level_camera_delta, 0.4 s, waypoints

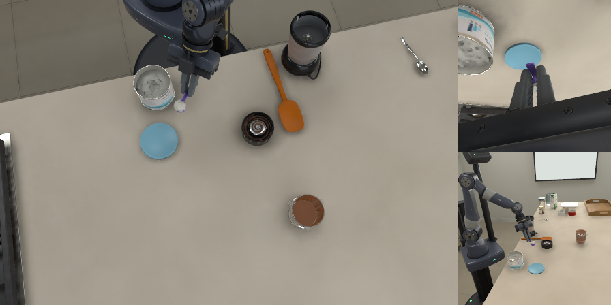R -100 890 414, -22 88 -43, 89 0 -45, 8. Camera 1943, 0 96 27, 100 0 0

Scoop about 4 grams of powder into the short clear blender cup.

R570500440499488500492
